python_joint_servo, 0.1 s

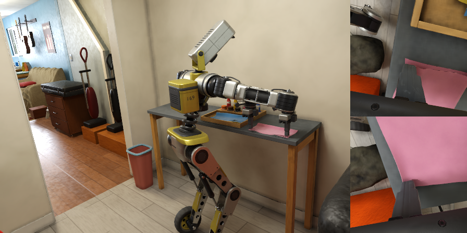R joints 70 63 -85 107 78 -81 -64, 411 -293 25, 0 0 -100, 95 32 0, 0. L joints 76 1 -95 94 -105 86 22, 337 -79 24, 0 0 -100, 95 31 0, 0. Torso joints 379. Base. Camera -697 -1297 598, 38 88 -29, 90 -42 -9
right.servo_j([1.226, 1.096, -1.476, 1.862, 1.359, -1.416, -1.119])
right.gripper.move(0.000)
left.servo_j([1.319, 0.019, -1.653, 1.640, -1.826, 1.505, 0.389])
left.gripper.move(0.000)
torso.move(0.379)
base.move(0.000, 0.000, 0.000)

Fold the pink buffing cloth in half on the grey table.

right.servo_j([1.215, 1.100, -1.480, 1.866, 1.351, -1.404, -1.117])
left.servo_j([1.310, 0.017, -1.661, 1.639, -1.835, 1.498, 0.393])
